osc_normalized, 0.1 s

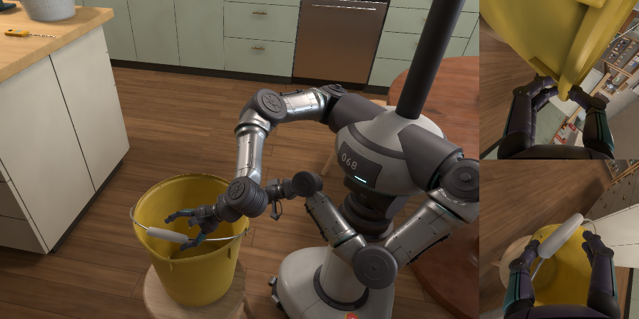R 514 -95 776, 64 -44 -62, 3 -80 60, 51, tips 0 -29 101, 8 33 101, -8 33 101. L 308 -158 702, 60 -61 -52, 57 -12 81, 5, tips 0 10 95, 8 -9 95, -8 -3 95. Camera 668 345 1327, -44 -65 -62, -83 55 2

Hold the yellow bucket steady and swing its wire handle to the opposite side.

[-0.030, -0.023, 0.029, 0.066, -0.005, -0.063, -0.07, 0.000, 0.017, 0.000, 0.000, -0.008, 0.000, 0.000, -0.008, 0.000, 0.000, 0.000, 0.000, 0.000, 0.000, 0.000, 1.00, 0.000, 0.000, 0.000, 0.000, 0.000, 0.000, 0.000, 0.000, 0.000]
